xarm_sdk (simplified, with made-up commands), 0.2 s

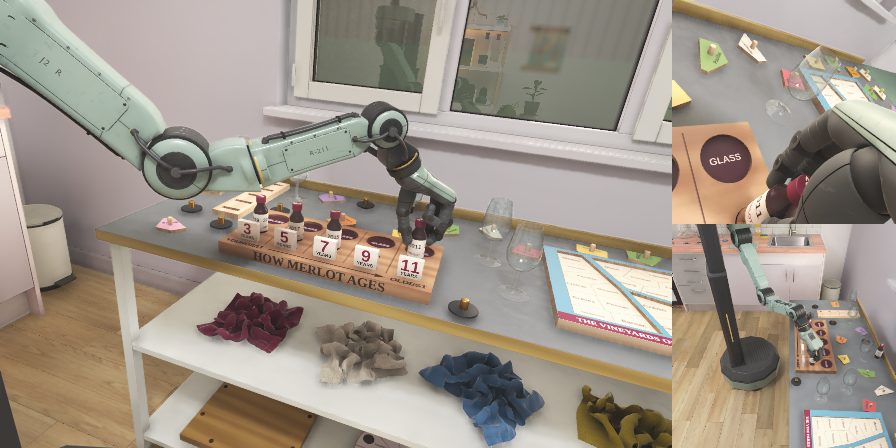R 296 -716 97, 1 -1 -100, 35 -94 1, 25, tips 19 32 148, 31 76 150, 8 77 149, -14 52 67. Base. Camera -503 -514 436, 92 -3 -38, 0 -100 8
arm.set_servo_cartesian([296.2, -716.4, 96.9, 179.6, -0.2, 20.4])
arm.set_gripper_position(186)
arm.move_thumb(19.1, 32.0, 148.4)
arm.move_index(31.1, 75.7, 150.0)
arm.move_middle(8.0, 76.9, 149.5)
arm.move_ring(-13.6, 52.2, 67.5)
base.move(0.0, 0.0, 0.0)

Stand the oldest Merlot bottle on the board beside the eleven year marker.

arm.set_servo_cartesian([296.1, -716.6, 86.2, 179.5, -0.2, 20.4])
arm.set_gripper_position(78)
arm.move_thumb(20.5, 49.2, 144.3)
arm.move_index(29.4, 65.8, 147.1)
arm.move_middle(7.8, 69.1, 146.6)
arm.move_ring(-13.6, 52.3, 67.5)
